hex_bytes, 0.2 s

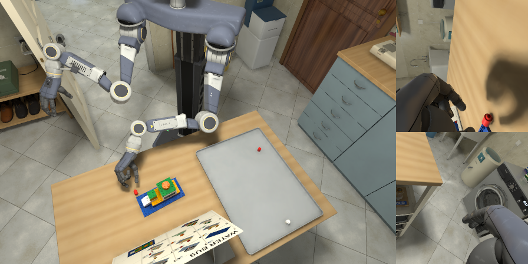R -595 804 700, 0 100 0, -36 0 -93, 96, tips 15 -12 123, 21 106 124, 4 106 125, -13 107 122, -28 104 102. L -251 927 381, 35 70 -63, 87 0 49, 15, tips 15 -25 124, 15 -68 125, 6 -43 74, -10 -40 66, -21 -39 60. Base. Camera 1845, 3 82 58, 100 -4 0

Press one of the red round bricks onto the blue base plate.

8008008008008008000008008008008008008008008008008008008008008008008147FE830800800800D82800800800800800800800800800800800800800800800800800800
